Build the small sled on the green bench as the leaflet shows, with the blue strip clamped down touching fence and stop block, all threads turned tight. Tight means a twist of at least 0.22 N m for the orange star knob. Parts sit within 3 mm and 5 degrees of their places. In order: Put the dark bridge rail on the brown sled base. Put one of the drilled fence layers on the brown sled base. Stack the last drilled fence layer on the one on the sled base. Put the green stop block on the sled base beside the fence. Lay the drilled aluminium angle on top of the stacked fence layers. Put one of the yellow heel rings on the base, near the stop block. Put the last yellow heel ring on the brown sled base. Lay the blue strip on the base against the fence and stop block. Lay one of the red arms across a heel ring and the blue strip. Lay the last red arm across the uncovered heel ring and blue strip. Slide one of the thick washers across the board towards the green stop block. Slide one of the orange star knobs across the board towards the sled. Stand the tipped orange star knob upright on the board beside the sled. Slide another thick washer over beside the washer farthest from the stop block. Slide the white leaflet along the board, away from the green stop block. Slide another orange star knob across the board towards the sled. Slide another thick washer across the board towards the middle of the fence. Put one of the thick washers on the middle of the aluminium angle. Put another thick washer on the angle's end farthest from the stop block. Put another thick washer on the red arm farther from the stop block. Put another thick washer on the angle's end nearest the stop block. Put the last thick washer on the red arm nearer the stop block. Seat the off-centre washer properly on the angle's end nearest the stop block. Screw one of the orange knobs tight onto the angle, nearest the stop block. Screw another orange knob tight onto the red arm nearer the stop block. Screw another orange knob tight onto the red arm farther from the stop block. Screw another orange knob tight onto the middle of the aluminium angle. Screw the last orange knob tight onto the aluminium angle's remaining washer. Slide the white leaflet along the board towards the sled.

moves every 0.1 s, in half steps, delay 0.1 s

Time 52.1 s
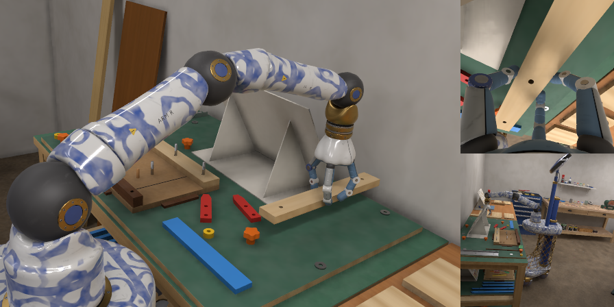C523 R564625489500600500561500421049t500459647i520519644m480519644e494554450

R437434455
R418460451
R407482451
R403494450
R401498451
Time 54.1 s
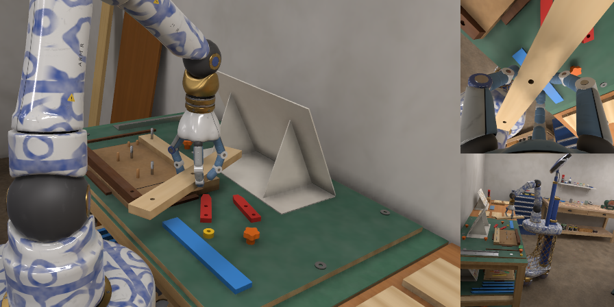C523 R489613474501600499589499455048t500459647i520519643m480519643e444507420

R478498568501462502500
R480498567502464499500
R479498570502462499500
R479498570500462500500
R479498570500462500500
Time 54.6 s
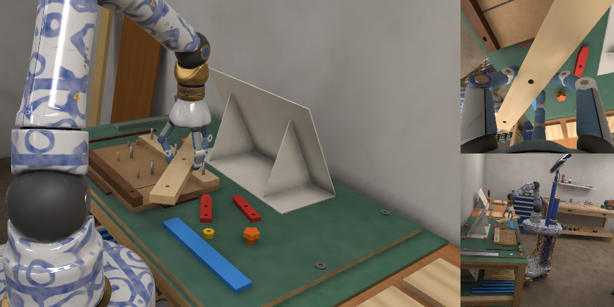C523 R482613493500600499599499489048t500459647i520519643m480519643e443512431

R478498568503462501500
R480498567503462501500
R480498567500464500500
R479498570500464500500
R479498570502462499500
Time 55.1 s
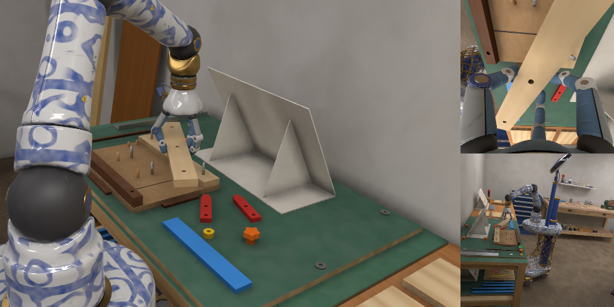C523 R476613511500600499597500524048t500459647i520519643m480519643e443519443

R478498568502462499500
R478500568501462502500
R480502563501464502500
R483508553502466499500
R490522536502478499500
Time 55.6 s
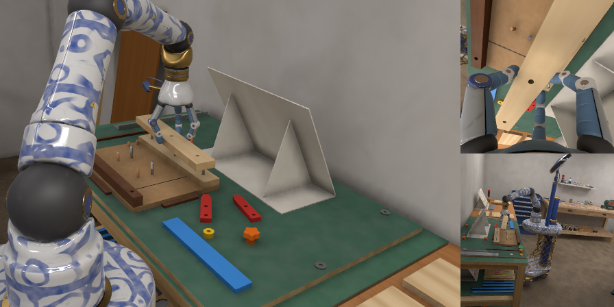C523 R470613529500600499583501556048t500459647i520519643m480519643e445529454

R494534519
R498526507
hold
hold
hold
